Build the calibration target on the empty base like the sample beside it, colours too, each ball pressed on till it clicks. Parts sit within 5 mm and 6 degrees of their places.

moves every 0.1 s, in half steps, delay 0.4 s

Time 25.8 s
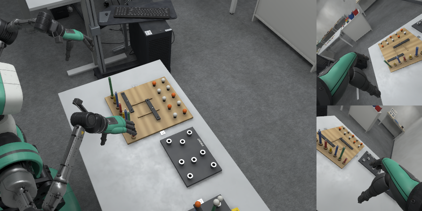C551 R464739408499600500584501555096t515488623i521606624m504606625r487607622l472604602e420713315 L417720504500600501416500445096t515512623i521394624m504394625r487393622l472396602e330710529

hold
R498490499e494488498 L498490499e515512503
R497474498501500498500e485464497 L495472497501500498500e534524504
R497456498e479438495 L495458497e546524501
R497452498e478424497 L497454498e545518492
R498466499e484432501 L500466500e542520488
R503488502499500502500e493456503 L505488503e544534487
R505502503 L507504505e533536491
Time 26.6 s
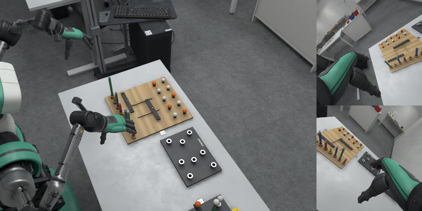C551 R464736408500600500584500555096t515488623i521606624m504606625r487607622l472604602e419710315 L417716504501600501416501445096t515512623i521394624m504394625r487393622l472396602e333713529

L506508502499500502500
R502500501
hold
hold
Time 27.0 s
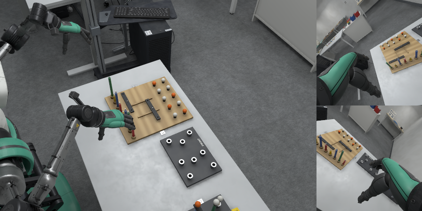C551 R464730407500600500584500555096t515488623i521606624m504606625r487607622l472604602e415697315 L416710503501600501417501445096t515512623i521394624m504394625r487393622l472396602e342717527

B500499500
B501492498
B502479495
B503464491
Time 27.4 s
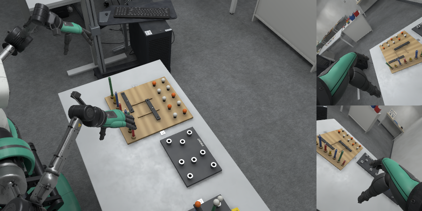C551 R465730408499600500584501555096t515488623i521606624m504606625r487607622l472604602e415697315 L417711504500600500417500445096t515512623i521394624m504394625r487393622l472396602e344720527

B504452489
B505443487
L503498495502500501500 B506439486
B506440485
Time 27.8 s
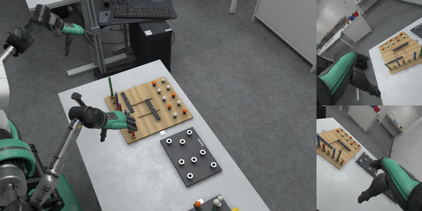C551 R467730404500600499584501554096t515488623i521606624m504606625r487607622l472604602e417697312 L420712501501600500416500446096t515512623i521394624m504394625r487393622l472396602e347720524

B505445486
B504453489
B503464492
B502478495
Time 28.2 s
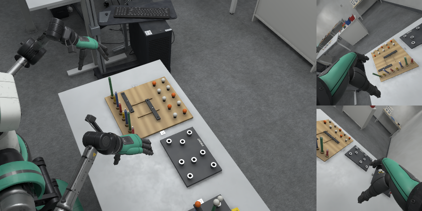C551 R480730383499600500586501551096t515488623i521606624m504606625r487607622l472604602e427697292 L437711480500600501414500448096t515512623i521394624m504394625r487393622l472396602e365720506

B502491497
B506496499
B513492498
B521484496
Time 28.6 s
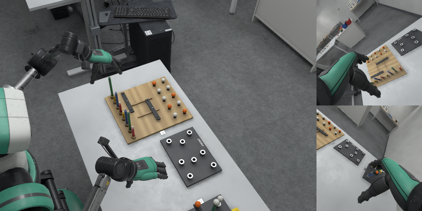C551 R493731360499600500588501548096t515488623i521606624m504606625r487607622l472604602e436697273 L453711459500600501413500451096t515512623i521394624m504394625r487393622l472396602e380719489

B528478495
R510506492 B533474494
B536472494
B537472493
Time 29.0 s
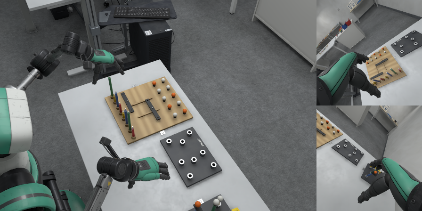C551 R495729360500600500588500548096t515488623i521606624m504606625r487607622l472604602e439697271 L455711459501600500412501452096t515512623i521394624m504394625r487393622l472396602e385719487

B537473493
B535474494
B531476495
B525481496
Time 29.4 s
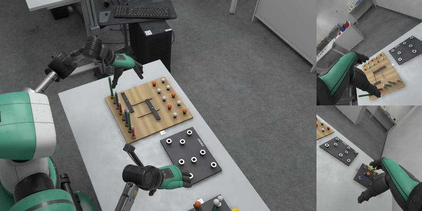C551 R513730354499600500589501546096t515488623i521606624m504606625r487607622l472604602e453697267 L476711454500600501411500453096t515512623i521394624m504394625r487393622l472396602e403720484

B518487496
B510493498
hold
hold
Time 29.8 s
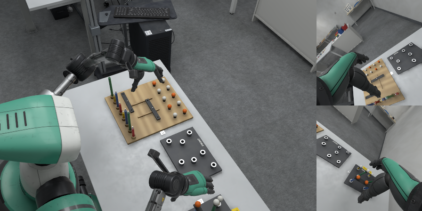C551 R531731349499600500589501545096t515488623i521606624m504606625r487607622l472604602e469697263 L494711449500600501411500455096t515512623i521394624m504394625r487393622l472396602e422719481

hold
hold
hold
R507498500496490495500
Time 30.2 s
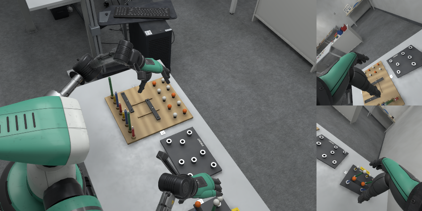C551 R535731347499600500590501544096t515488623i521606624m504606625r487607622l472604602e475697261 L499711448500600501411500455096t515512623i521394624m504394625r487393622l472396602e429719480

R510492502493478493500
R512490504491470489500
R515490503489466488500
R515492503489466488500
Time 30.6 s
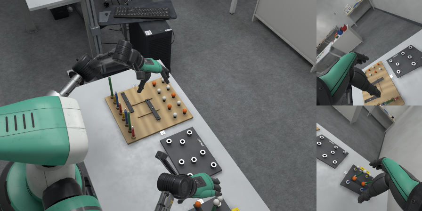C551 R534730347499600500589501545096t515488623i521606624m504606625r487607622l472604602e474697261 L499711448500600501411500455096t515512623i521394624m504394625r487393622l472396602e429719480

R515492503489466488500
R515490503489466488500
R516490501489466488500
R515490503491466489500
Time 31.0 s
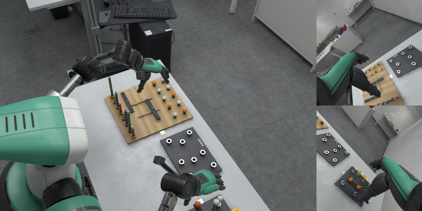C551 R538729348508599494578498563096t515488623i521606624m504606625r487607622l472604602e475698261 L499711448500600501411500455096t515512623i521394624m504394625r487393622l472396602e429719480

R515490503491466489500
R516492501489468488500
R516492501489468488500
R515492503489466488500
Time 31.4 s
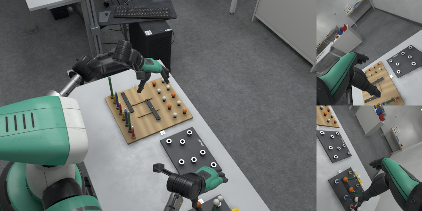C551 R541727348517598490563497578096t515488623i521606624m504606625r487607622l472604602e477698262 L499711448500600501411500455096t515512623i521394624m504394625r487393622l472396602e429719480

R516492501489466488500
R516490501489466488500
R514492500489466488500
R514490500489466488500
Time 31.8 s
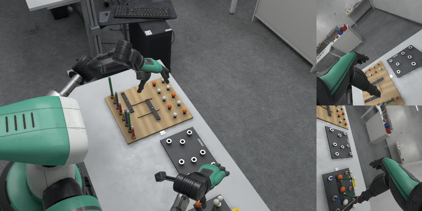C551 R545725349529595488540499592096t515488623i521606624m504606625r487607622l472604602e478698263 L499711448500600501411500455096t515512623i521394624m504394625r487393622l472396602e429719480

R514492500489466488500
R516490501489466488500
R516494501489468488500
R514492500491470489500
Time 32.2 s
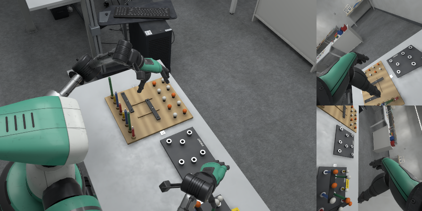C551 R548723349540591489517504598096t515488623i521606624m504606625r487607622l472604602e480698264 L499711448500600501411500455096t515512623i521394624m504394625r487393622l472396602e429719480

R512494501491476491500
R506496499496486495500
hold
hold
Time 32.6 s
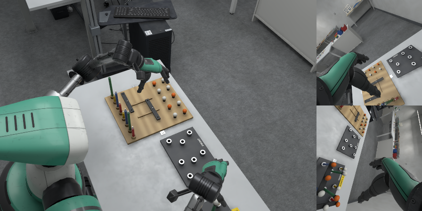C551 R552722350549587493497510599096t515488623i521606624m504606625r487607622l472604602e482698266 L499711448500600501411500455096t515512623i521394624m504394625r487393622l472396602e429719480

hold
hold
hold
Lr500502500
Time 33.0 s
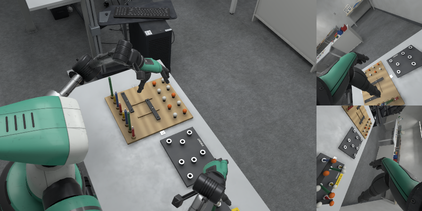C551 R553721350553585496486513598096t515488623i521606624m504606625r487607622l472604602e483698267 L499711448500600501411500455096t515512623i521394624m504394625r487393622l472396602e429719480

Li501500500m501500500r500520501l501508504
Li502500500r501552487l503537506
Li502500500m502500500r502562458l507561486
Lr502543447l506555457
Lr502515460l504527453
Lr501502486l501504471
Lr500500498l500499493
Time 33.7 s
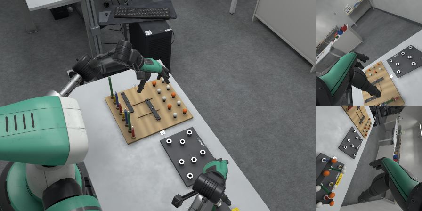C551 R553721350553585496486513598096t515488623i521606624m504606625r487607622l472604602e483698267 L499711448500600501411500455096t515512623i522395624m505394625r488432617l473420609e429719480

L500494500t500498501i501506501m500503500r500500497l501499497
L500474500t500492501i501511501m500508500e493474500
L496448502t500489501i500514501m500512500e485442497
R500498500 L485422511t500488501i500512500m500512500e473420496
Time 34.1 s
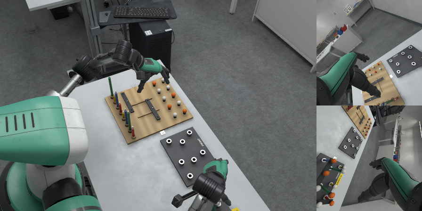C551 R553721350553585496486513598096t515488623i521606624m504606625r487607622l472604602e483698267 L499711448500600501411500455096t515512623i523394624m506394625r490460569l479461561e429719480

L473414520500502500500t500488500i500511500m500512500e461422497
L466434527500510500500t500488500i500511500m500512500e449444506
L463468532500518500500t500488500i500512500m500512500e444476517
L463498535498528499500t500488500i500512500m500512500e442508527
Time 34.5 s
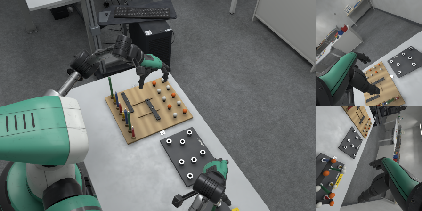C551 R553721350553585496486513598096t515488623i521606624m504606625r487607622l472604602e483698267 L498705449500600501410500455083t515503624i524407626m506404625r490460566l479461559e428714479

L461510534498536499500t500489500i500507500m500512500e442524530
L454524538500538500500t500490500i500506500m500505500e438538532
L447534544500538500500t500498500m500505500e434546532
L441542549500540500500t500497500m500503500e423550529
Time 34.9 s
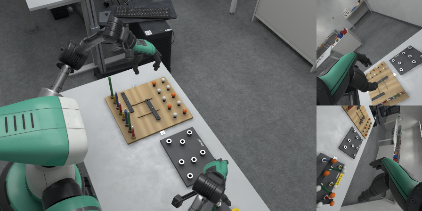C551 R553721349553585496486513598096t515488623i521606624m504606625r487607622l472604602e483698267 L491694454500600501407500463054t515489625i524422626m506418625r490460566l479461559e419703480

L438546554500540500500t500497499i500503499m500503499
L438552554499538502500t501485497i499508498m500507498r500499498l500500498
L441550549499538502500t500498500i500501500m500501500r500499500l500501500
L447554544500540500500t500491498i500503499m500505499r500499498l500500499
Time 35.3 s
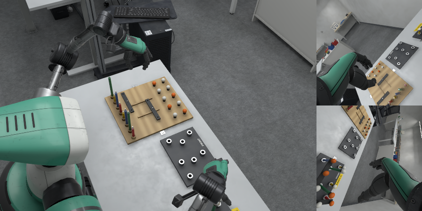C551 R554721350553585496486513598096t515488623i521606624m504606625r487607622l472604602e483698267 L483698461500600501401500486037t515479625i524429626m506427625r490460566l479461559e406709487

L452556540500538500500t499506501i500495501m500497501r500500501l500500501
L459562535500536500500l500500501
L464568531499532502500i500496501
L468582529t500503501
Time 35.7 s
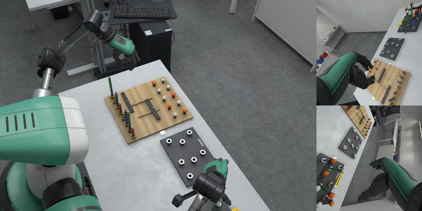C551 R553721350553585496486513598096t515488623i521606624m504606625r487607622l472604602e483698267 L471708471500600501401500513022t516471623i523435624m506433624r490460565l479461558e390719490

L470596525500506500500
L475608519
L484612513
L491614506
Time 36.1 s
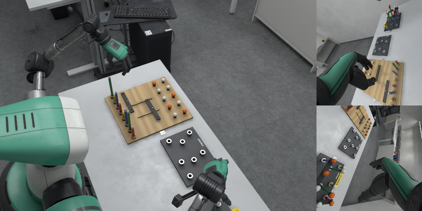C551 R553721350553585496486513598096t515488623i521606624m504606625r487607622l472604602e483698267 L462723479500600500408500540031t515476624i523430625m506430625r490460566l479461559e376724489

L496614502
L500614500
L500608500
L498588499
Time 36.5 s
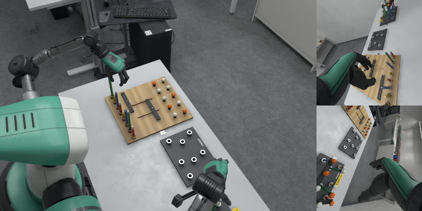C551 R553721350553585496486513598096t515488623i521606624m504606625r487607622l472604602e483698267 L458745483500600500409500541032t515477625i523430625m506430625r490460566l479461560e361725484

L497562500
L498532499
hold
hold
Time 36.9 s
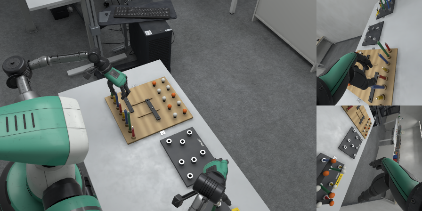C551 R553721350553585496486513598096t515488623i521606624m504606625r487607622l472604602e483698267 L458765483500600500409500541032t515477625i523430625m506430625r490460566l479461560e355724481

hold
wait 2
L500498500
hold
hold
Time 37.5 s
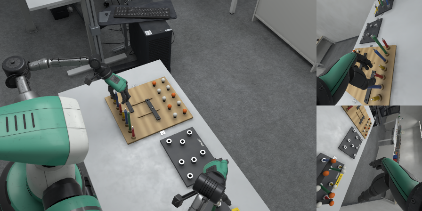C551 R553721350553585496486513598096t515488623i521606624m504606625r487607622l472604602e483698267 L457774483500600500409500541032t515477625i523430625m506430625r490460566l479461560e354724480

L500512500t500494500i500505500m500504500
L499528502
L499540502t500494500i500505500m500505500
L500542500502500501500t500495500i500505500m500505500
L500538500t500496500i500505500m500505500
L500532500t500495500i500505500m500505500
L500520500t500495500i500505500m500505500
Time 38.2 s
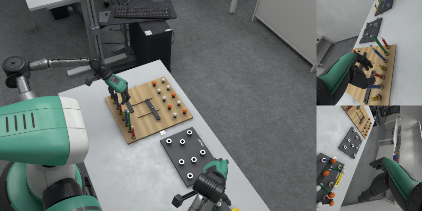C551 R553721350553585496486513598096t515488623i521606624m504606625r487607622l472604602e483698267 L457776483500600500409500541025t515473625i523433625m506433625r490460566l479461560e354724480

Lt500495500i500505500m500505500
Lt500495500i500505500m500505500
Lt500499500i500502500m500505500
Li500500499m500505500
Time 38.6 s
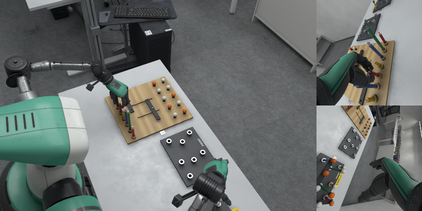C551 R553721350553585496486513598096t515488623i521606624m504606625r487607622l472604602e483698267 L457783483500600501409499541015t515468625i523438625m506438625r490460566l479461560e355724481

Lt500496499i500503499m500500499
Lt501491498i499505499m500500499r500500499l500500499
Lt501488496i499506498m500501498r500500497l501500497
Lt501490497m500503499
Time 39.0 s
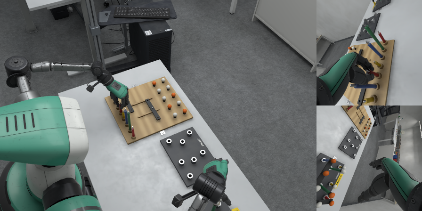C551 R553721350553585496486513598096t515488623i521606624m504606625r487607622l472604602e483698267 L458785483500600501409499541006t515464625i524443626m506444625r490460566l479461560e355724481

Li499507498r500500497
L500494500m500504498r500500497l501500497
L500486500i498507498m500504498
L500468500r500500497
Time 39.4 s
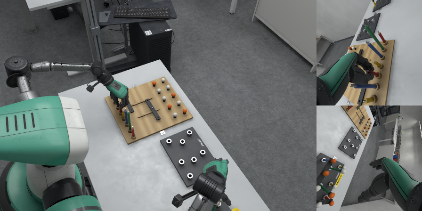C551 R553721350553585496486513598096t515488623i521606624m504606625r487607622l472604602e483698267 L458785483500600501409499541004t515462625i524443626m506444625r490460565l479461558e355724481

L500448500r500500497l500500498
L501422498t502490497
L510410492r500499497l500499498
L538428473497498500500
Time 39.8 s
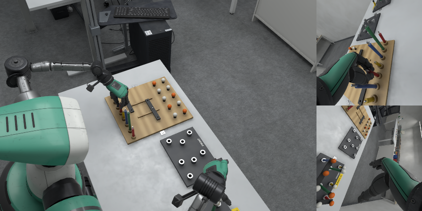C551 R553721350553585496486513598096t515488623i521606624m504606625r487607622l472604602e483698267 L458784483500600501409499541003t515462624i525444626m506445625r490460562l479461555e355724481

L569460451499494502500t502489496i498507497m500504498l500499499
L589486436500492500500t502488496i498508497m500505498r499499499l500499499
L597500431500492500500e592532536
L597506431498492499500r499499499l500499499
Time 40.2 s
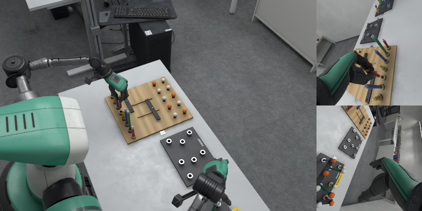C551 R553721350553585496486513598096t515488623i521606624m504606625r487607622l472604602e483698267 L458770483500600501409499541003t515462624i524444626m506445625r491460558l479461553e355723481

L595506430501490498500r500499499
L594510429501490498500
L595508430501490498500
L597510431500492500500
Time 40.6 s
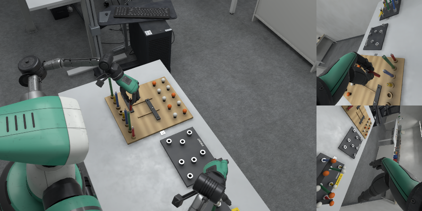C551 R554721350553585496486513598096t515488623i521606624m504606625r487607622l472604602e483698267 L474765471499600500407499536002t515462624i524444626m506445625r490459557l479459551e370729488

L597510431500492500500e612512486
L594508432501492498500e609506477
L594508432501490498500e605504469
L594508432500490497500e604506460
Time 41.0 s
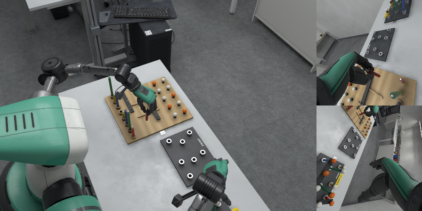C551 R553721350553585496486513598096t515488623i521606624m504606625r487607622l472604602e483698267 L494766458499600501405499530002t515462624i524444626m506445625r490458556l478459551e393735490

L596510433501490498500e602504452
L596510433501492498500e600500445
L596510433501492498500e595496437
L596510433501492498500e589496428
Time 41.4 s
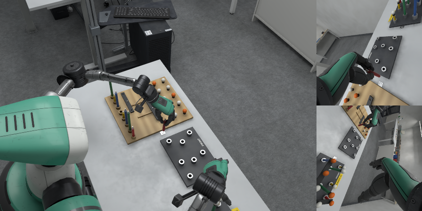C551 R554721350553585496486513598096t515488623i521606624m504606625r487607622l472604602e483697267 L511768446499600501403499525002t515462624i524444626m506445625r490458556l478459551e416737486

L596508433501490498500e585492418
L596508433501490498500e580492410
L596508433500490497500e575490401
L595510435501490498500e568488389
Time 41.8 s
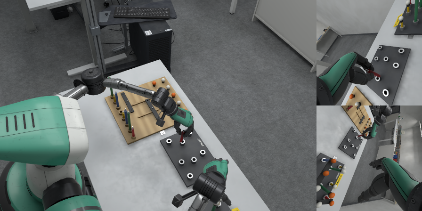C551 R554721350553585496486513598096t515488623i521606624m504606625r487607622l472604602e483698267 L533770430499600500402499518002t515462624i524444626m506445625r490458556l478459551e436737475

L589512440501492498500e558478382
L560526459e535484415
L529536483501498496500e514494463
L509528501
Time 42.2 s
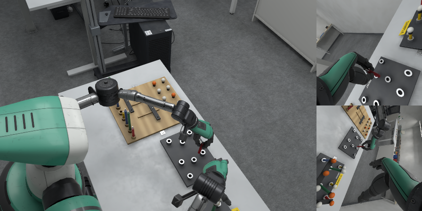C551 R553721350553585496486514598096t515488623i521606624m504606625r487607622l472604602e483698267 L552771416499600500401499511002t515462624i524444626m506445625r490458556l478459551e453735457

hold
L499502502
hold
hold
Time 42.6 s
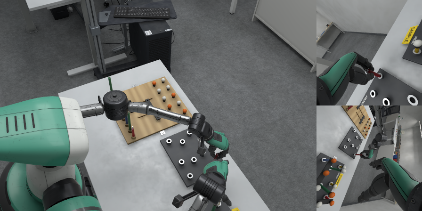C551 R554721349553585496486513598096t515488623i521606624m504606625r487607622l472604602e483698267 L565776407499600501400499508002t515462624i524444626m506445625r490458556l478459551e462732439

hold
hold
hold
L498502503498500496500
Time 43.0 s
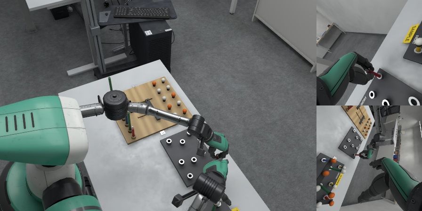C551 R553721350553585496486513598096t515488623i521606624m504606625r487607622l472604602e483698267 L565777407500600500400500507002t515462624i524444626m506445625r490458556l478459551e461732440

L497504505497500493500
L497510505
L499514502
L500520500
L498524499
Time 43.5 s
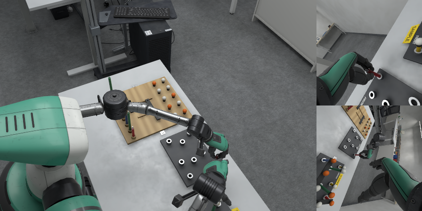C551 R554721350553585496486513598096t515488623i521606624m504606625r487607622l472604602e483698267 L565777408501600500400501507002t515462624i524444626m506445625r490458556l478459551e461733441

L498522499
L499516502
L500508500t503489496r500499500
hold
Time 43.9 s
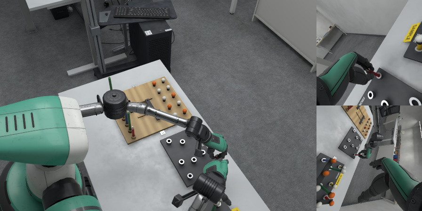C551 R553721350553585496486513598096t515488623i521606624m504606625r487607622l472604602e483698267 L565780408503600499400503507002t515462624i524444626m506445625r490458556l478459551e460735443

hold
hold
Lt501494498i499504498m500502499
Lt499500500i500501500m500499500
